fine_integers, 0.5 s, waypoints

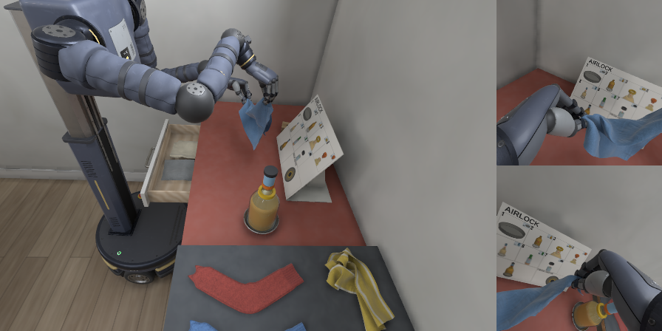R 593 -19 1123, 15 -3 -99, 95 -26 16, 0, tips 17 45 125, 22 56 127, 4 50 126, -13 47 122, -28 49 109. L 533 162 1005, 51 -63 -59, -79 -62 -3, 0, tips 15 -38 125, 21 -50 126, 4 -49 126, -12 -47 121, -27 -49 109. Base. Camera 492 -847 1572, 5 73 -69, 100 1 8
59347,-1948,112258,23944,18362,1523,0,1688,4494,12528,2209,5564,12685,422,4978,12579,-1271,4723,12155,-2790,4879,10945,53316,16179,100450,22485,-11102,11645,0,1473,-3801,12509,2135,-5023,12562,363,-4896,12582,-1218,-4681,12133,-2720,-4929,10898,0,0,0

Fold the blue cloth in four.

59843,-745,113974,23059,17814,320,0,1705,6278,11886,2078,4360,12246,457,4455,12328,-1268,4767,12149,-2782,4876,10946,53213,14667,99134,22564,-9523,12914,0,1618,-5586,11924,1990,-3971,12169,423,-4386,12313,-1218,-4677,12134,-2712,-4926,10898,17,0,0
